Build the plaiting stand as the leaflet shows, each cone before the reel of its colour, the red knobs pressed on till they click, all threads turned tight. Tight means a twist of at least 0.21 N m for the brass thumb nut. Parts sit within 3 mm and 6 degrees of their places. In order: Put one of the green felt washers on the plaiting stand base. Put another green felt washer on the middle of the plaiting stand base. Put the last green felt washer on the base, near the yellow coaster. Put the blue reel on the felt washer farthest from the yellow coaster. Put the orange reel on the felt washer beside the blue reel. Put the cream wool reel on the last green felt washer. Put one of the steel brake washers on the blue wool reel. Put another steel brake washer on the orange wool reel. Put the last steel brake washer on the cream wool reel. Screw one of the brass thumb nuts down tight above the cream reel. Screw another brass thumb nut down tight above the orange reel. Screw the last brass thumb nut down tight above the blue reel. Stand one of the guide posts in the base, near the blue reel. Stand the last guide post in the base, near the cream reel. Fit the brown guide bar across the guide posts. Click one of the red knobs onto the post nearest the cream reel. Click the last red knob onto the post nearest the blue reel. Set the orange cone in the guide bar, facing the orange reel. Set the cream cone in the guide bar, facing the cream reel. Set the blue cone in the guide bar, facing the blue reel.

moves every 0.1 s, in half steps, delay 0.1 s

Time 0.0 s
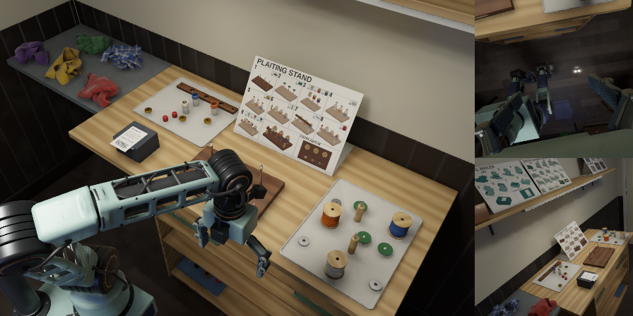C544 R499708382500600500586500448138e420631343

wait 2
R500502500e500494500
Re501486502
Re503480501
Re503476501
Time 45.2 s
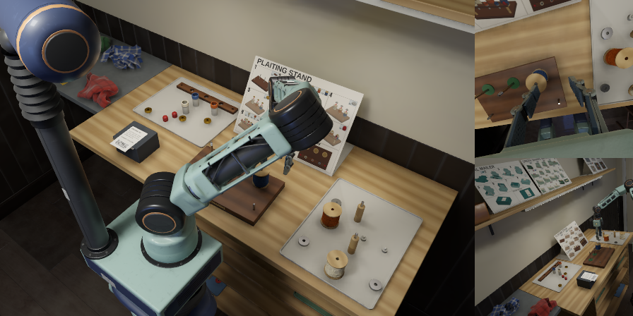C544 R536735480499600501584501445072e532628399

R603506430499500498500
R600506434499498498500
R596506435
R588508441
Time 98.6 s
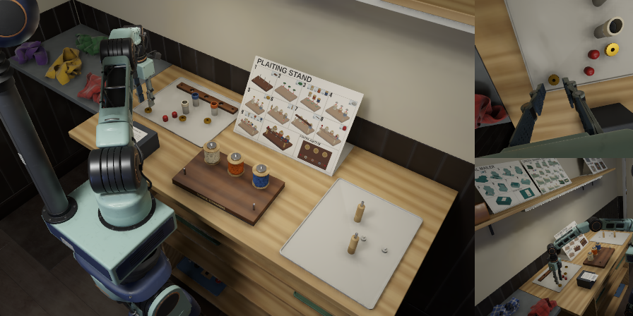C544 R409758595500600499583500445042e419659513

R500500500
hold
R500502500
R500514500
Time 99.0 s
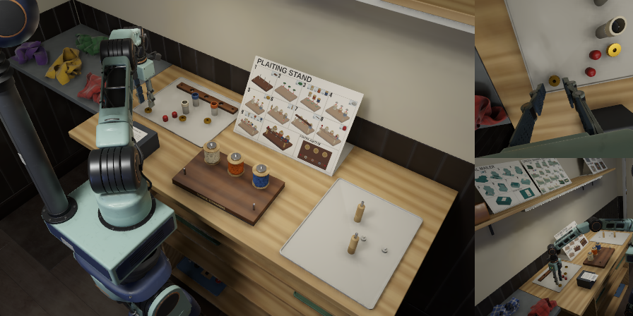C544 R409758595500600500583500445042e419658513

R502528499
R502536499
R502534499
R500526500
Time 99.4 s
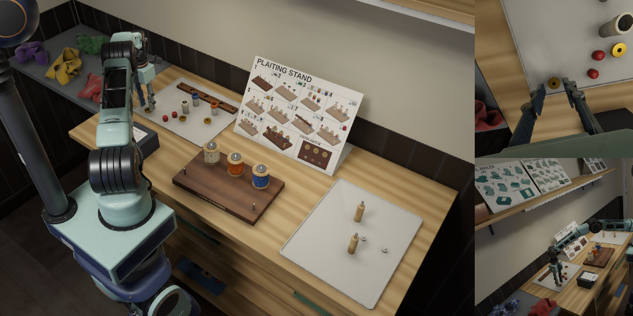C544 R410763595500600500583500445042e419661514

R500518500
R498510501
hold
R500500500
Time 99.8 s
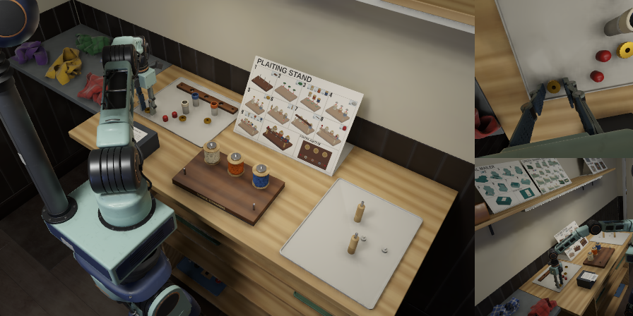C544 R410768595500600500583500445042e419664515

hold
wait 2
R500500500500500500482
hold
hold
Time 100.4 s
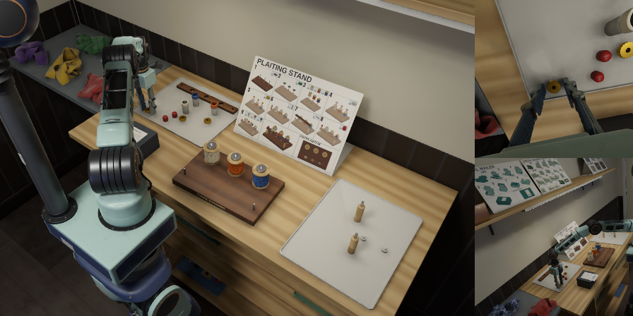C544 R410768595500600500583500445039e418664514

hold
hold
hold
R500488500500498500494
R501470497
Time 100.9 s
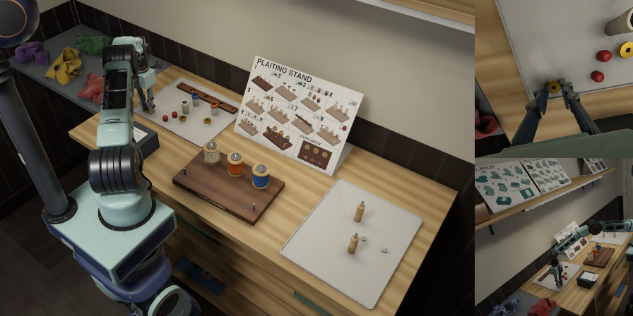C544 R410768595500600500583500445028e418664514

R513452486500482500500
R533444464500456500500
R550444444500432500500
R562452430500416500500
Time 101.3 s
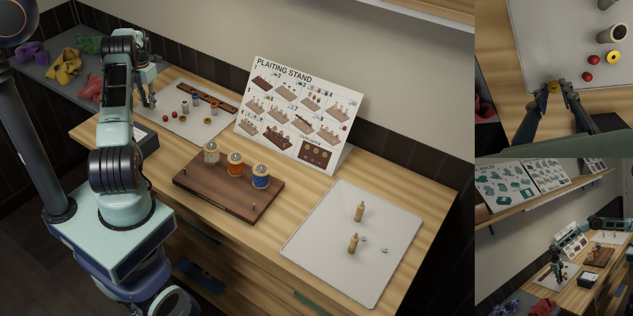C544 R413759592500600500591500459028e421653512

R566464424498408501500
R568470424496406500500
R568470426497406499500
R569468423497404499500
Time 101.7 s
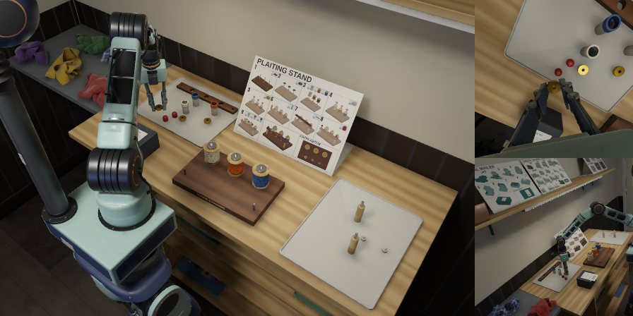C544 R427750576500600501597500524027e434633502

R568468424498406501500
R568470426498406501500
R568470426497406499500
R570468425497404499500
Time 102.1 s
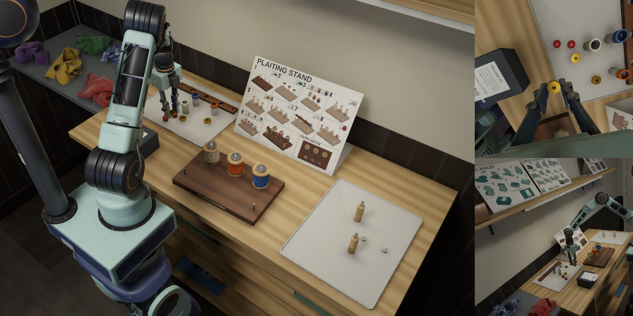C544 R442743559500600501557500582027e448620489

R570468425498406501500
R570470425498406501500
R569470423498404501500
R569468423498402501500
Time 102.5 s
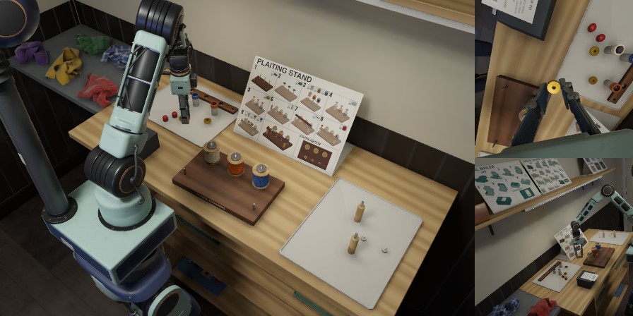C544 R457737543500600500490500599027e460612474

R567470426498408501500
R561474433500416500500
R551478446500428500500
R542482456497442499500
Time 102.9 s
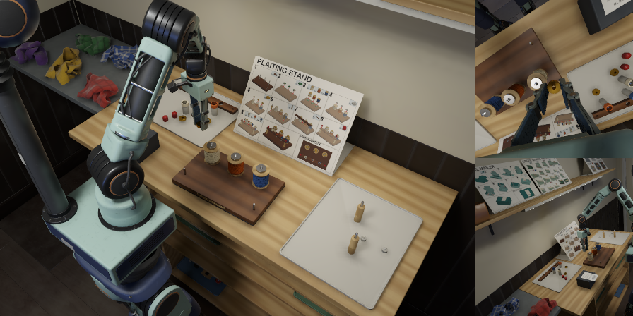C544 R473730526500600501425499566027e468606454

R530490468497458499500
R516500480500474500500
R507504491500488500500
hold
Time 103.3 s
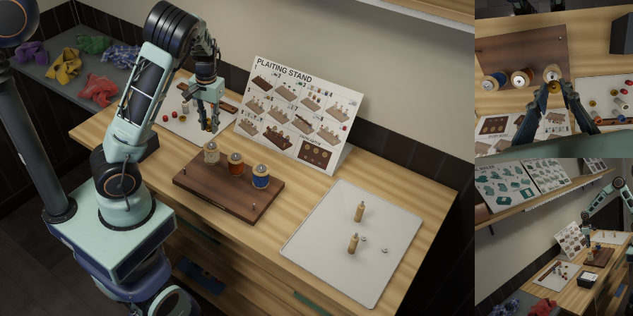C544 R478728520500600500410500543027e469605450

hold
hold
hold
R502516499
